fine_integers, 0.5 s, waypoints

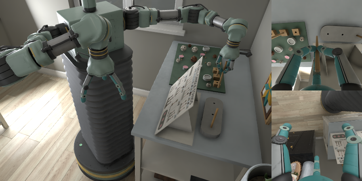R 424 -157 371, 0 0 -100, 0 100 0, 142, tips 0 -82 147, 71 41 147, -71 41 147. L 484 536 218, -1 0 -100, 92 -40 -1, 4, tips 0 10 145, 7 -5 146, -9 -5 146. Base. Camera 965 -391 857, -63 44 -65, 58 82 0
42407,-15671,37108,2,-31389,15,14210,0,-8182,14668,7069,4080,14674,-7071,4081,14674,48401,53647,21753,-26226,-17210,57,373,0,1047,14533,735,-459,14567,-895,-543,14554,0,0,0

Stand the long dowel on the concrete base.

42367,-15658,37130,6,-31393,10,14210,0,-8180,14669,7068,4079,14675,-7068,4079,14675,56704,41104,20727,-26674,-16672,21,445,0,-417,13664,-1240,649,13179,1049,645,13210,-12,-6,0
